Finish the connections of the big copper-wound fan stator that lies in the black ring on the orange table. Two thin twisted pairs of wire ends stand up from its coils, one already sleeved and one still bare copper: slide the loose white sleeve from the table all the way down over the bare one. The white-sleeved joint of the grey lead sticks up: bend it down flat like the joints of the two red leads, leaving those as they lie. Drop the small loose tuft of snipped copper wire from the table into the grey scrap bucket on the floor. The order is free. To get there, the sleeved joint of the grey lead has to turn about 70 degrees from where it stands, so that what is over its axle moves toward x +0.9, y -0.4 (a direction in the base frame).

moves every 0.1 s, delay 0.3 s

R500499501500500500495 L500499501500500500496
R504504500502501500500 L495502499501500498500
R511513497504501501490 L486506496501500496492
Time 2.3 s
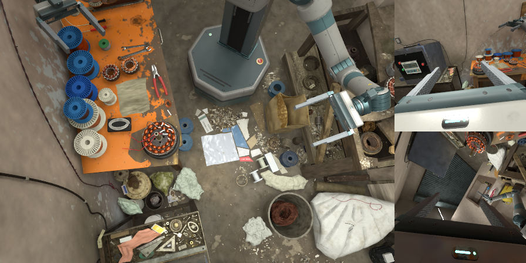C577 R406688373567514428565535568128e400736470 L587708305406507468468503595128e661763386

R520527493508502503500 L472512491503500492500
R529539488512504504489 L460518487504500489491
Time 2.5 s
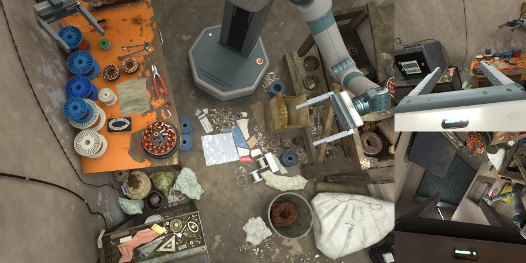C577 R406688373567514428565535568123e400736470 L587708305406508468468503595124e661763386

R535548485515505504500 L450522484505500486500
R539553484517505504489 L446525482505500484491
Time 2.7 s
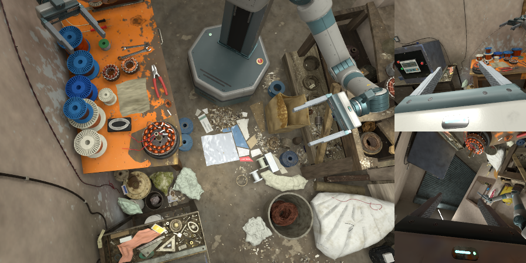C577 R408690373567517427566533568113e400737470 L585709304406510468468503595116e662762385

R540554484517505505500e508515500 L444526481506500483500e496466460
R541555485517505505489e509513496 L444527480506499483491e488467456
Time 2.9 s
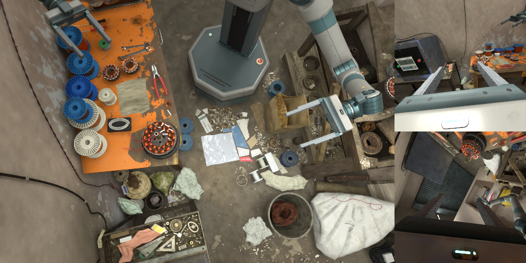C577 R413697370564524427566530569102e401739472 L577713301407518469468502595107e662759382

R540554485517506505500e509513493 L444527480506499483500e478470453
R540555485517506505489 L444526481506499483490e468475451
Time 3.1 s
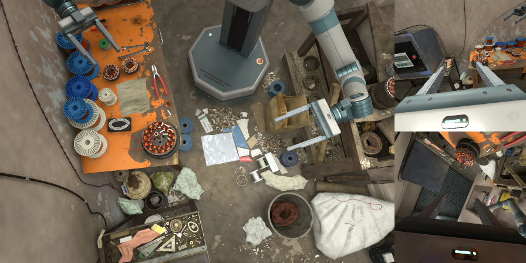C577 R418704368562530428568525569091e402742473 L570716299408525469469502595098e663754377

R540554485517507506500 L444526481506499483500e456482451
R540554485516507506488 L444526481506499484489
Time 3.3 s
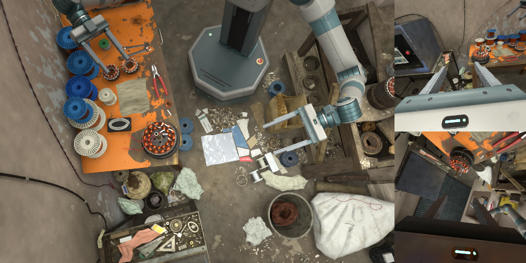C577 R426716364558542430570519569080e403744473 L558722295412538471469502595089e661748370

R540554485516508506500 L444525481506500484500
R540554485516508506488 L444525481506500483488
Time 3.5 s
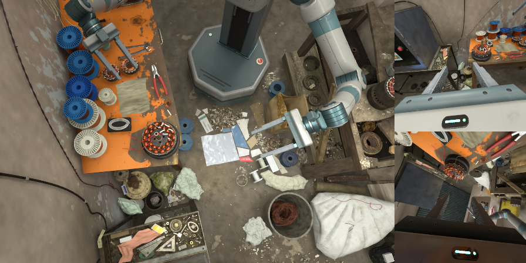C577 R433726361554550433572514568069e405746471 L548727291416547472469501595079e657743361

R539554485516508506500 L444524481505500483500
R538554486516509506492e522512470 L443524481505499483489
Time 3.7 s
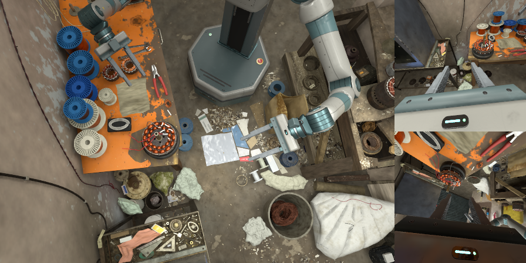C577 R440735358549559436574510566057e406748469 L539732288421556474469501595068e648741353

R535554486514508506500e524515471 L444524482505499483500
R531552487512507505494 L444524482506499483490
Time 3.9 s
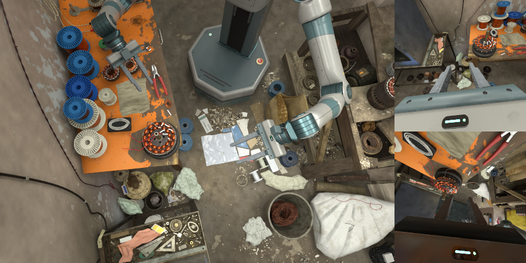C577 R447745355544566440577506563045e409749466 L529736284427564476469500595056e638739346

R524551486508505504500 L445524483506499483500
R518550486505503502497 L446522483505499484495
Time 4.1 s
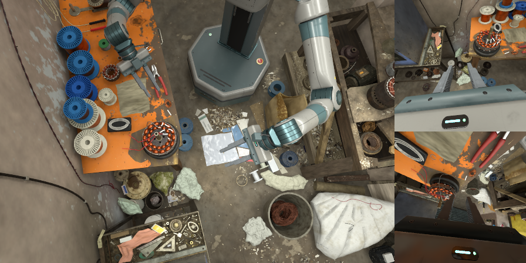C577 R453754352539573444580503560037e412751461 L520741281434572478469500595045e626737340

R513545487503502501500 L453519486504500486500
R509538490502501501500 L463514489503500488500
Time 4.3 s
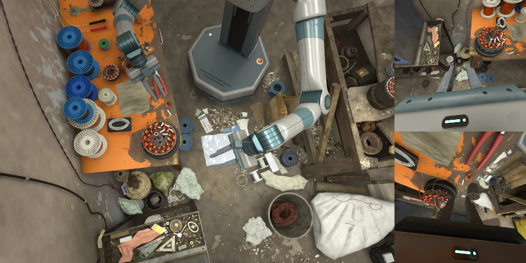C577 R458764350535578448582501557031e416754456 L510745278441579481469500595035e613734336

R506525494501501501500 L476509493
L488503497500499496500
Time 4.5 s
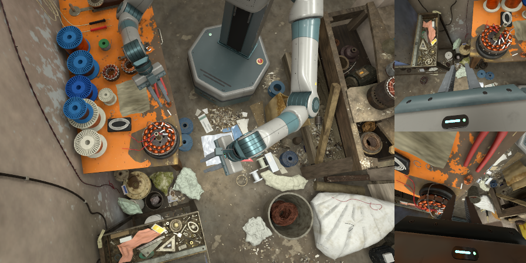C577 R461772347533580450583500555028e419757454 L501749275449585484469499595030e600730333

R501503500
hold
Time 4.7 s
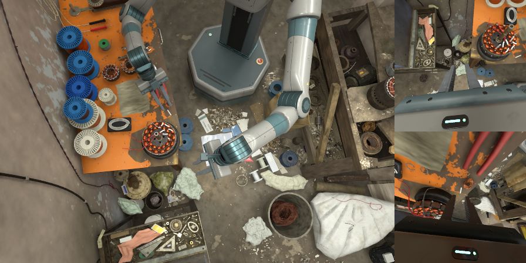C577 R462778345533581451584500555028e422759453 L496752273454587486469499595030e589726331

L500499501500500500500
hold
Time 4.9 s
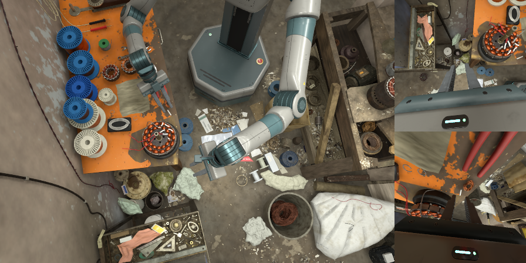C577 R463781345532581451584500554028e423760453 L493753272457589486469500595030e585724331

hold
hold
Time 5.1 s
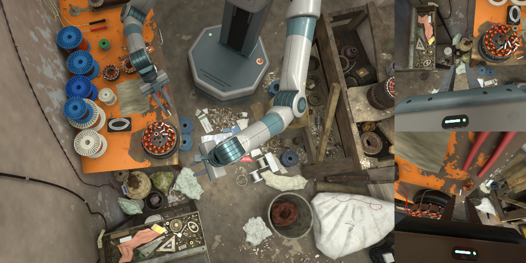C577 R463781345532581451584500554028e423761454 L493753272457589485469500595030e584724331

hold
hold
